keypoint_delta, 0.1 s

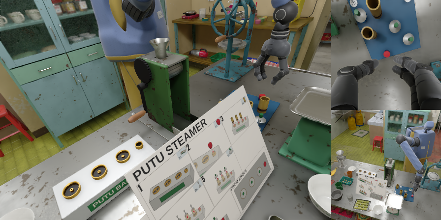R 432 398 722, 0 100 -1, -44 1 90, 37, tips 0 -30 177, 15 29 178, -15 29 178. Base. Camera 529, -6 59 80, 99 11 0

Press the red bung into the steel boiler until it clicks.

R500500500498500505502500497t500500500i500500500m500500500 B500500500
